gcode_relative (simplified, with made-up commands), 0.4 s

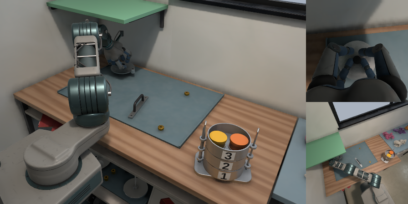R 776 329 69, 62 -3 -79, -62 -64 -46, 32, tips 0 -24 154, 19 0 153, 0 27 156, -27 0 156. Base. Camera -223 -524 667, 70 46 -55, 56 -83 2

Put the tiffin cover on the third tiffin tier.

G91 G1 X-55.9 Y-66.5 Z28.3 A5.6 B-1.1 C-2.6 S17.2
